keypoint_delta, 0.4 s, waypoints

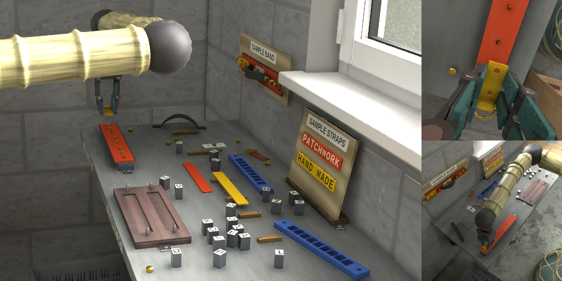R -276 524 1831, 0 100 -1, -96 -1 -28, 24. Camera 612, 1 32 95, 100 -4 0

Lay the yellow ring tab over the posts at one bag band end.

R500505501496500498505500501
